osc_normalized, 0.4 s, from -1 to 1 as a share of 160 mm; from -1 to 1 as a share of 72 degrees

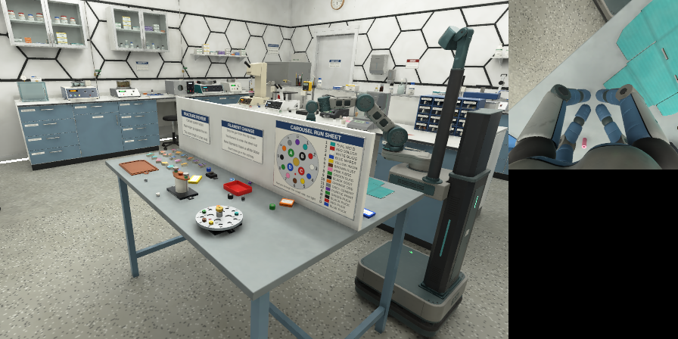R 569 377 934, -1 -1 -100, -14 99 -1, 20, tips 0 -19 157, 20 0 157, 0 20 157, -20 0 157. Base. Camera -581 1719 1407, 74 -59 -33, -62 -78 2

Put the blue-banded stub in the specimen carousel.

[0.159, 0.068, -0.008, 0.000, 0.000, 0.000, 0.75, 0.000, 0.000, 0.000, 0.000, 0.000, 0.000, 0.000, 0.000, 0.000, 0.000, 0.000, 0.000, 0.000, 0.000, 0.000]
